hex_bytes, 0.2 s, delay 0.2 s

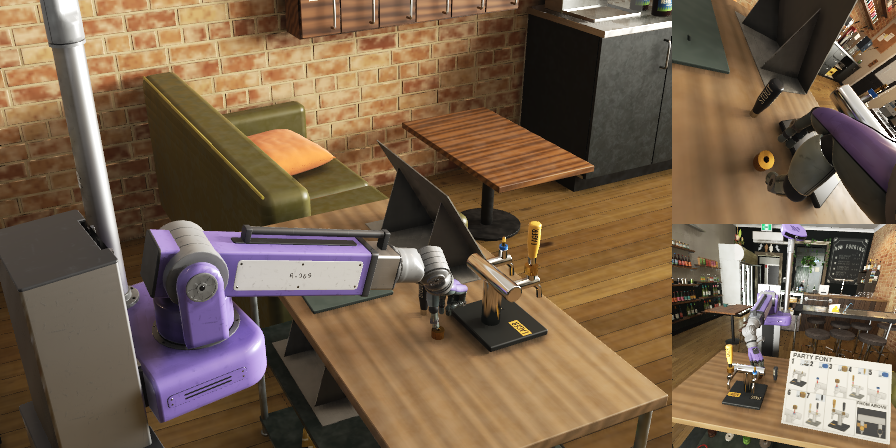R 206 1048 1540, 0 100 0, 46 0 89, 46, tips 15 17 122, 24 78 123, 6 78 123, -9 31 78, -18 33 70. Base. Camera 1886, -2 46 89, 100 4 0

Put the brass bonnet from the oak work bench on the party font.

8278008C7800800800811800800800800800800800800800800800800800800800800800800
